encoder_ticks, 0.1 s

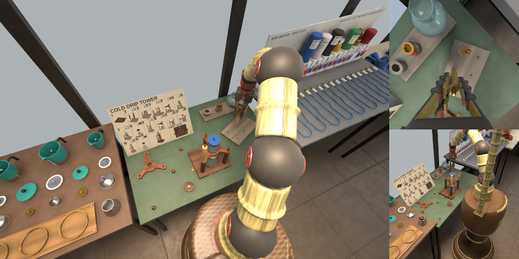R joints 33 30 29 75 0 45 11, 582 -353 138, 0 0 -100, -70 -72 0, 20. Torso joints 241. Base. Head -23 55. Camera 46 158 962, 53 -22 -82, -39 -92 0
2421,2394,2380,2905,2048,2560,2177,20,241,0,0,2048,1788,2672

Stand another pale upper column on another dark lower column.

2416,2327,2385,2957,2048,2570,2175,10,241,0,0,2048,1788,2672
